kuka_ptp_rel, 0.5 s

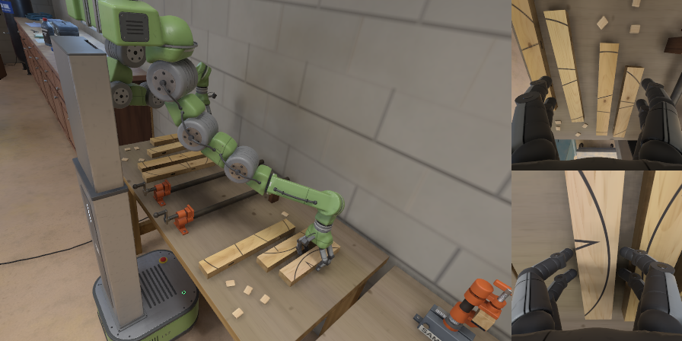R joints 52 29 20 35 149 100 6, 409 -617 28, 0 -1 -100, -2 100 -1, 68, tips 18 -42 146, 18 42 147, -18 42 147, -18 -41 147. L joints 14 -25 90 44 125 141 -159, 466 295 207, 0 0 -100, 0 -100 0, 126, tips 18 74 147, 18 -74 147, -18 -74 147, -18 74 147. Torso joints 794. Base. Camera -280 -978 807, 59 62 -52, 77 -63 13

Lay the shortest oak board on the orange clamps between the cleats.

R: PTP_REL {A1 -0.02, A2 0.53, A3 -0.68, A4 -0.41, A5 0.33, A6 -0.74, A7 0.35}
R: GRIP(40.2)
R: SET_thumb({thumb_x 0.0, thumb_y 10.9, thumb_z -1.5})
R: SET_index({index_x 0.0, index_y -14.6, index_z -2.4})
R: SET_middle({middle_x 0.0, middle_y -14.7, middle_z -2.4})
R: SET_ring({ring_x 0.0, ring_y 15.0, ring_z -3.0})
